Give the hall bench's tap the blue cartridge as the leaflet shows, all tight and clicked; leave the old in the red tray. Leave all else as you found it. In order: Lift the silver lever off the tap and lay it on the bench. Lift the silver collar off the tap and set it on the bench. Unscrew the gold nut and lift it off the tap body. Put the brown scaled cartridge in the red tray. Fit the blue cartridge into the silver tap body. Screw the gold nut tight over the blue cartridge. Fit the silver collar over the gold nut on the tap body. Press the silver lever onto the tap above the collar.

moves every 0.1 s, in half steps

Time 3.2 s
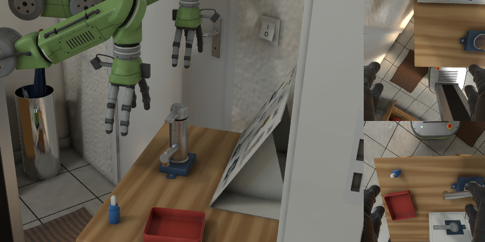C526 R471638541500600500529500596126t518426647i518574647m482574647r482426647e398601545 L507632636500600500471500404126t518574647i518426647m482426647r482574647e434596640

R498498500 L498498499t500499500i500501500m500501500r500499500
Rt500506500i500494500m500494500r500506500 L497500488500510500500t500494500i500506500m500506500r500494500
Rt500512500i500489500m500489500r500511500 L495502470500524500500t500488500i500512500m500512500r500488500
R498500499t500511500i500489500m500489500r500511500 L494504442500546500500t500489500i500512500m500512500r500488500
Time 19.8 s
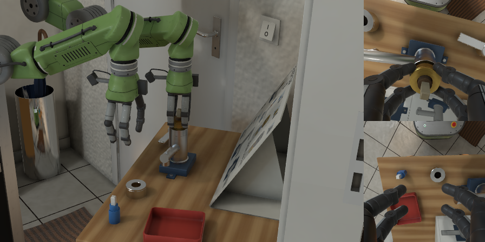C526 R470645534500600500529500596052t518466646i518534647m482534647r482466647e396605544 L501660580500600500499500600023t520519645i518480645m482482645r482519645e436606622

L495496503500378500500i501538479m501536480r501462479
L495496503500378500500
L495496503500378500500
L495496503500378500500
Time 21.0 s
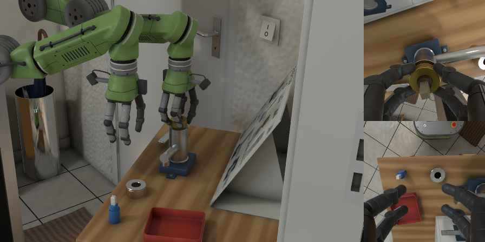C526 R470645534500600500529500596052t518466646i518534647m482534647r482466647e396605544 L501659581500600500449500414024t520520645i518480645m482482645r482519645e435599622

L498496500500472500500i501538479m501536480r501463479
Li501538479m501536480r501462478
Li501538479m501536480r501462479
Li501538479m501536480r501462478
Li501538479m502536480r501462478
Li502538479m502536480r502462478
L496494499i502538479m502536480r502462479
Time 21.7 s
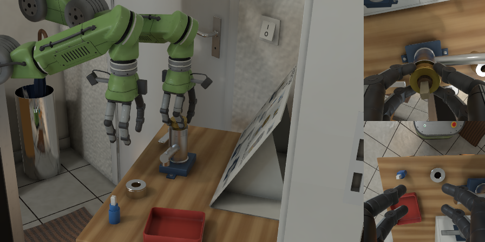C526 R470645534500600500529500596052t518466646i518534647m482534647r482466647e396605544 L501659581500600500454500411023t520520645i518480645m482482645r482519645e435598622

Li502538479m502536480r502462479
Li502538479m502536480r502463479
Li502538479m502535480r502463479
Li502538479m502535480r502463479
L498494500t499486495i501521492m501519492r501480492
Lt500501500i500501500m500501500r500499500
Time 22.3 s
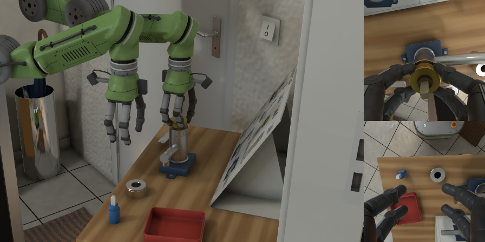C526 R470645534500600500529500596052t518466646i518534647m482534647r482466647e396605544 L501659581500600500454500411024t520520645i518480646m482482645r482519646e435598622

Li500499500m500499500r500501500
Lt500501500i500499500m500499500r500501500
Lt500501499i500499499m500499499r500501499
Lt500502499i500499499m500499499r500502499
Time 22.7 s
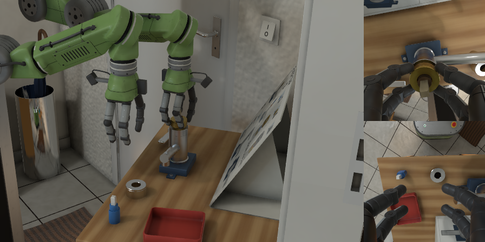C526 R469645534500600500529500596052t518466646i518534647m482534647r482466647e396605544 L501659581500600500454500411030t520523645i518476646m482479646r482522646e435598622

L498498500500526500500t499505500i500496500m500494500r500506500
L498500500500574500500t499506501i500495500m500492500r500507500
L498500500500610500500t499503501i500497501m500494501r500505501
L496498501500620500500t499501501m500497501r500502501
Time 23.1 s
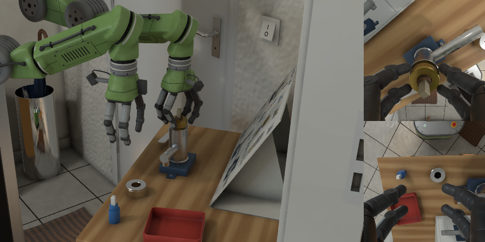C526 R470645534500600500529500596052t518466646i518534647m482534647r482466647e397605544 L501659580500600500413500450039t519528646i518472646m482472646r482528646e436600622

L496498501500622500500
L499500502500622500500
L500500502500622500500
L498498500500622500500
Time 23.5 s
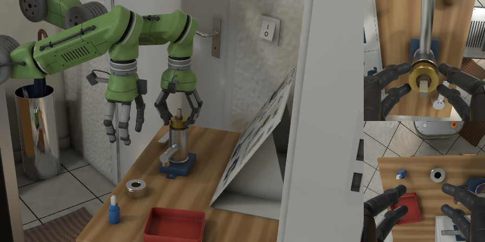C526 R470645534500600500529500596052t518466646i518534647m482534647r482466647e396605544 L501659581500600500407500536039t519527646i518472647m482472647r482528647e436603622

L498498500498622500500
L498498500500622500500
L498498500500622500500
L498498500500620500500
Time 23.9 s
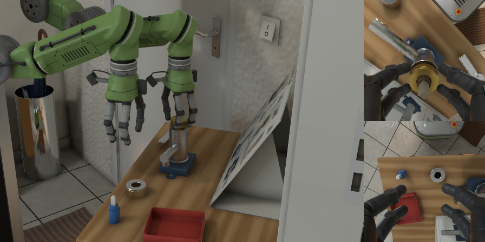C526 R470645534500600500529500596052t518466646i518534647m482534647r482466647e396605544 L501659581500600500469500595039t519527646i518472647m482472647r482528647e436607622

L498500500500622500500
L498500500500622500500
L498498500500622500500
L499498502500622500500
